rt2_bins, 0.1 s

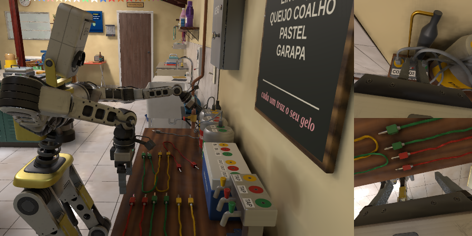R 344 -290 102, 0 0 -100, 0 -100 0, 110. L 680 459 131, 78 -2 -63, -7 -100 -5, 17. Base. Camera 489 -1087 553, 2 96 -28, 100 -1 2

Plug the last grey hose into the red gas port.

0 128 128 128 128 128 128 0 131 128 127 126 124 130 255 128 128 128
